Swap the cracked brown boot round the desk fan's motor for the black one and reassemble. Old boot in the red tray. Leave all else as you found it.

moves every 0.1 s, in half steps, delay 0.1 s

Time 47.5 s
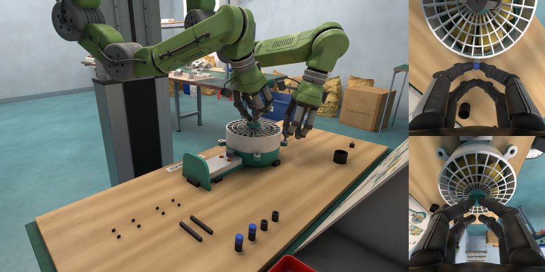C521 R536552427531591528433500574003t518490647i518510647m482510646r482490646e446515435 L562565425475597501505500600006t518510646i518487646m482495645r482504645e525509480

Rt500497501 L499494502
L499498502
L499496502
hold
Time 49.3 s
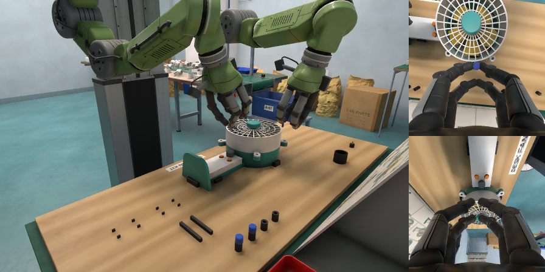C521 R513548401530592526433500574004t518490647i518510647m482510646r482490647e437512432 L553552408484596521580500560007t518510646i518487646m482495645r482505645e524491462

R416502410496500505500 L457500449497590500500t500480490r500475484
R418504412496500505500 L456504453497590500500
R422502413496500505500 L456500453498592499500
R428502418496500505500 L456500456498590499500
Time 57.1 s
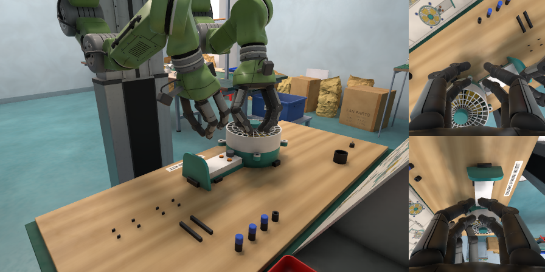C521 R507548395527593525433500574004t518490647i518510647m482510646r482490647e437510431 L530549400504596473401500485023t518519647i518481646m482481647r482519647e504503489

R575494590504500495500e509506508 L509500620e475516595
R577496591e509498508 L509502620503498500500e471516594
R575496590502500494500e510496506 L509504620e465514589
R572496585502500494500e509496508 L506504620503498500500e459514583
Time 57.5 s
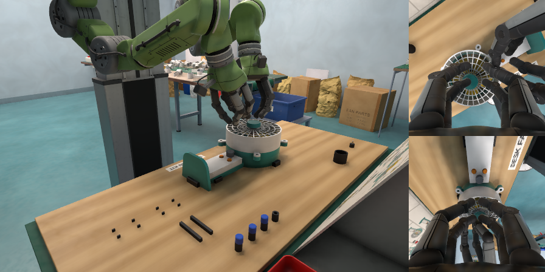C521 R524548415529592527432500574004t518490647i518510647m482515648r482491646e440510434 L532549426505596473401500484017t518514646i518481646m482481647r482519647e497506510

R565498571 L502506619
R554502548501502498500m500483497 L496510616504500501500t501510502
R540508524501504498500m500472496 L490520608t501515502
R517520515 L499532574
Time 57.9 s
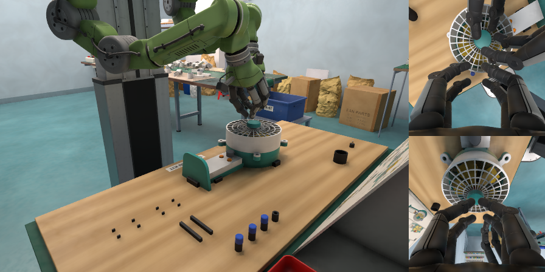C521 R535549428531591528432501573004t518490647i518510647m482511647r482491646e445511436 L534551450503596473402498482023t519520647i518481646m482481647r482519647e484505526

R505518504m500497499 L503548540t500501500
R500514500m500503501 L502554513t499497500
R498510499m500504501 L501550498
L500538497
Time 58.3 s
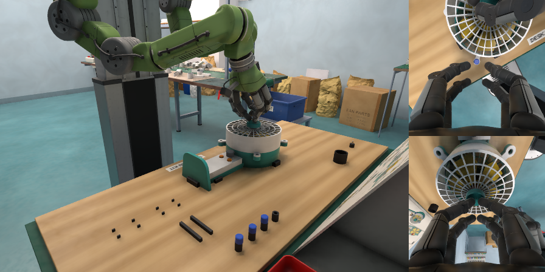C521 R535552428531591528432500574004t518490646i518510646m482508646r482490646e445512436 L534562455504597474402499482023t518520647i518481646m482481647r482519647e481508528

R497510500 L500524497498500499500t500499500
L500516500
L500508500
L500504500
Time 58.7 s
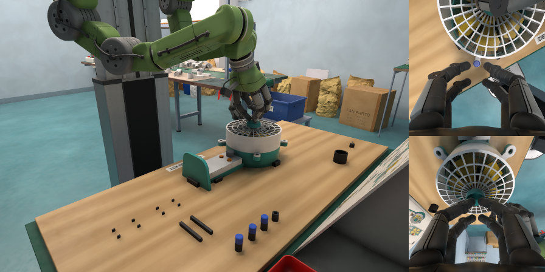C521 R535552428531591528433501574004t518490646i518510646m482510647r482490646e445512436 L534566455505596474402500482022t518519647i518481646m482481647r482519647e480509528

L498502499
hold
L500500500
hold
Rt500499501i500500501
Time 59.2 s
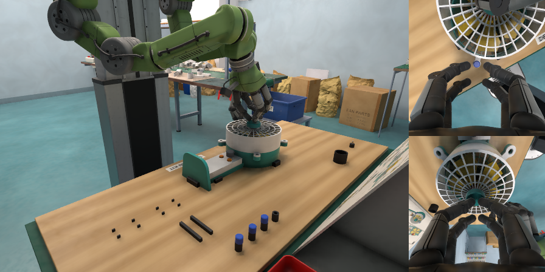C521 R535552428531591528433501574003t518491647i518510647m482510647r482490646e445512436 L534566455505596474402500482022t518519647i518481646m482481647r482519647e480509528

L500500500
hold
R498512499
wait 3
Rt501498500 L500502497
hold
hold
L501500498
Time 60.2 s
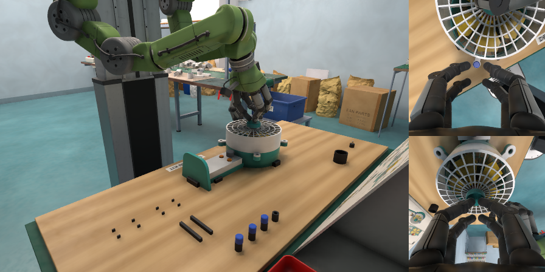C521 R535552428531591528433500574003t519490646i518510646m482510647r482490646e446512436 L534566454505596474402500482022t518519647i518481646m482481647r482519647e481509528

Ri500501501
hold
Rt500499501
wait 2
Ri500501501
Rt500498501
hold
L500504500
Re497502500 L500510500e500512500
Re497500500 L500514500e500516500
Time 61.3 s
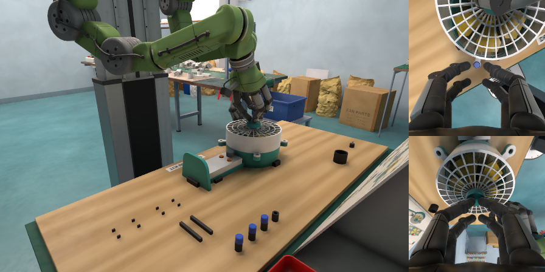C521 R535552428531591528433500574003t519490646i518510646m482510647r482490646e446512436 L534567454505596474402500482022t518519647i518481646m482481647r482519647e481510528

Re497500500 L501512498t500495500i500504500m500505500r500495500e501514498
L501510498
L500508500t500494500i500504500m500505500r500495500
Lt500494500i500505500m500505500r500495500
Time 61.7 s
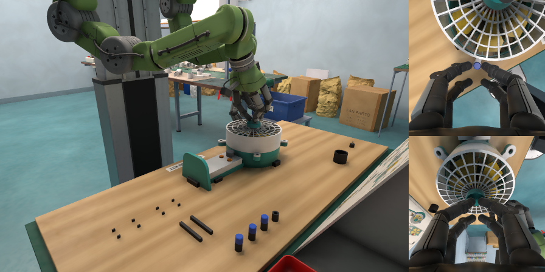C521 R536552428531591528433500574003t519490646i518510646m482510647r482490646e445511436 L534570454505596474402500482014t518514647i518484646m482485647r482514647e481512528

Lt500494500m500505500r500495500
Rt499497502 L501500498t500500499i500505500m500505500r500494500
Li500499500m500505500r500494500
Ri500502502 Lm500505500r500494500
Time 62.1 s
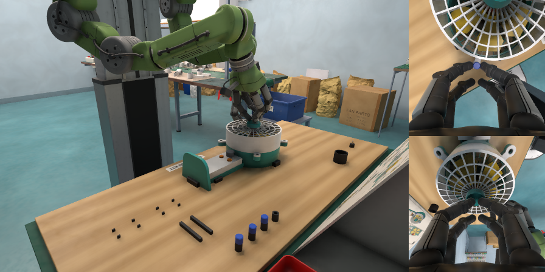C521 R535552428531591527433501574003t518490647i518510646m482510647r482490646e445511436 L534570454505596474402500482011t518513647i518486647m482491647r482508647e481512528

Lt500496499i500505498m500504498r500496498
Lt500484493i500523490m500519489r500481489
Rt501497501 Lt500474486i500536479m500532478r500468477
Lt500470482i500541473m500537472r500463472
Ri500502501 Lt500472484i500538475m500535475r500466475
L501496498t501479489i500531483m500527483r500473483
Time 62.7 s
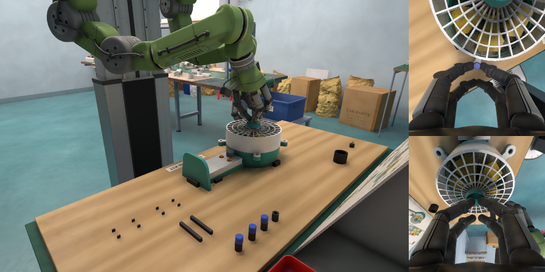C521 R535552428531591528433501574004t518490647i518510647m482510647r482490646e445511436 L534570454505596474402500482007t518511646i518488646m482495645r482504645e481513528

L501492498t501485493i500522489m500518490r500481490
L501486498t500486494i500521490m500518491r500482491
Rt501497500 L500478497t500482491i500526486m500522487r500478487
L498472499t500479489i500530483m500526484r500474483
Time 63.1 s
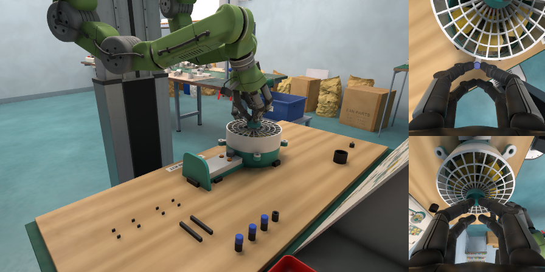C521 R536551428531591527433501574004t518489647i518509646m482510647r482490646e445511436 L534568454504597474402500482008t518512647i518488647m482494645r482505645e481512528

Rt501498500i500503502 L500472500t500476487i500534480m500530481r500470480
Rt501499501 L499482502t500474485i500537477m500533478r500467477
Rt501500501 L499494502t500478488i500531482m500528483r500473482
L500496500t500485493i500523489m500519490r500481490
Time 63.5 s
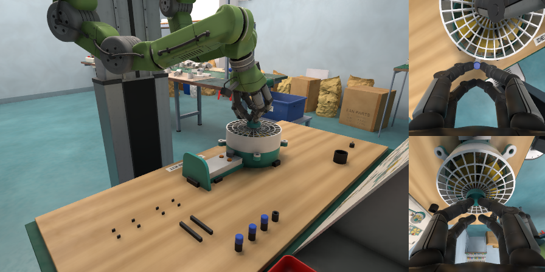C521 R536552428531591527433501574004t519489647i518509647m482510647r482490646e445511436 L535564454505596474402500482007t518511646i518488646m482495645r482504645e481511528

L500498500t500487494i500520491m500516492r500484492
hold
Ri500503501 L500498500r500483491
R494512500
Rt500500501
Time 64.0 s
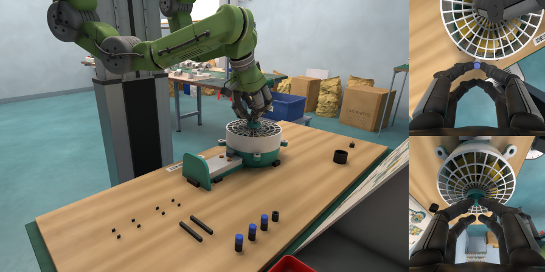C521 R536552428531591527433501574004t519489647i518510647m482510647r482490646e445511436 L535563454505596474402500482008t518511646i518488647m482494645r482505646e481511528

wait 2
Rt501500500
hold
R496508502 L497494500t500487494i500518491m500515492r500485492
R496502502 L497480500t500488495i500517492m500514493r500486493e501502498
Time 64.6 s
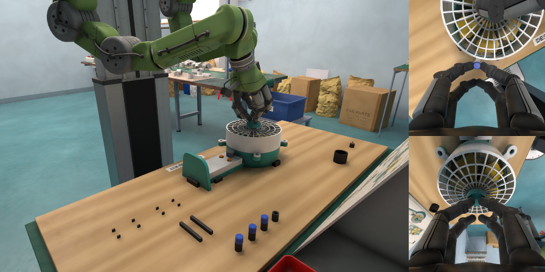C521 R536552428531591527433501574004t519490647i518510647m482510647r482490646e445511436 L535563454505596474402500482008t518511646i518488647m482494645r482505646e481511528

R490492496 L500464497t500489495i500516493m500513494r500487493e507508492
R480480483i500502501 L498444493i500516493m500512494e515510486
R465474464t499500500i500499500 L497438479t500488494i500518492m500515492r500485492e528512477
R445482441499500502500i500498499 L494452452t500486493i500521490m500518490r500482490e543514463
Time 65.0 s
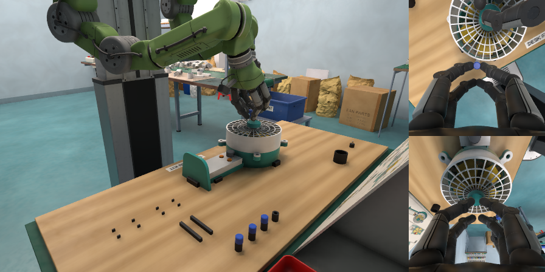C521 R532548424531591528433500574006t519490647i518512648m482510647r482490646e443511435 L535552452505596474402500482008t518512646i518488647m482494645r482505645e484513525

R428494421497500503500 L492472424m500517491r500483491e555514447
R422500410499500504500 L492494400502502501500t500491496i500514494m500511495r500489495
R419504407498500506500 L491508386t500490496i500515493m500512494r500488494
R417504406 L492510381498502499500t500488495i500518492m500515493r500485492
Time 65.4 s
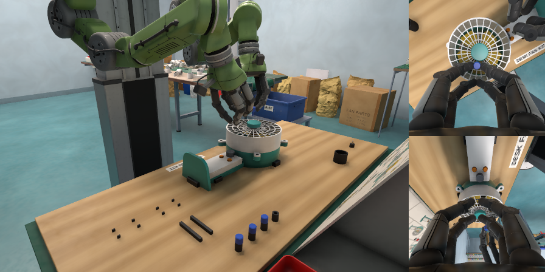C521 R516548405529592526433500574005t518490647i518510647m482510647r482490646e437508433 L533550431504597475401500483008t518512646i518488647m482494645r482505646e497516510

R417502406496500505500 L493510384498502499500t500485493i500521490m500518490r500482490
R416502408495500506500 L493510384497504500500t501483492i500524488m500520489r500479488
R418502412 L491510383t501481490i500526486m500523486r500477486
R421502414496498505500 L491510383497502500500t500480489i500529484m500525484r500475484
